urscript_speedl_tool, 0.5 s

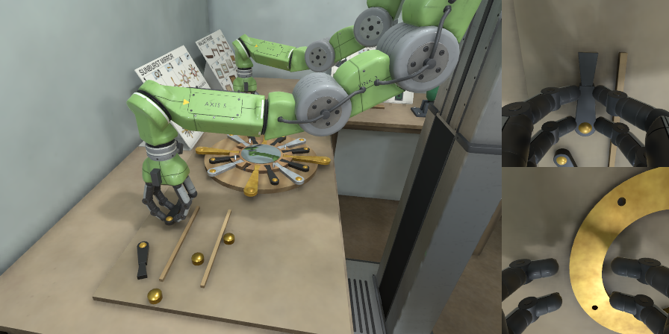R -24 463 1193, 0 100 0, 99 0 14, 45, tips 19 -31 131, 18 30 131, -18 31 130, -18 -31 130. L -179 450 546, 1 100 0, 98 -1 -19, 11, tips 19 14 145, 18 -13 144, -18 -16 146, -18 17 145. Base. Camera 1304, 0 52 85, 100 0 0

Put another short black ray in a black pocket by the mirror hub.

speedl(in_tool([0.000, 0.000, 0.000, 0.00, 0.00, 0.00]), a=5) # right
rq_move(164) # right
set_thumb([0.000, 0.000, 0.000]) # right
set_index([0.000, 0.000, 0.000]) # right
set_middle([0.000, 0.000, 0.000]) # right
set_ring([0.000, 0.000, 0.000]) # right
speedl(in_tool([0.139, 0.071, -0.055, 0.00, 0.01, 0.26]), a=5) # left
rq_move(255) # left
set_thumb([0.000, 0.000, 0.000]) # left
set_index([0.000, 0.000, 0.000]) # left
set_middle([0.000, 0.000, 0.000]) # left
set_ring([0.000, 0.000, 0.000]) # left
set_base([0.000, 0.000, 0.000])
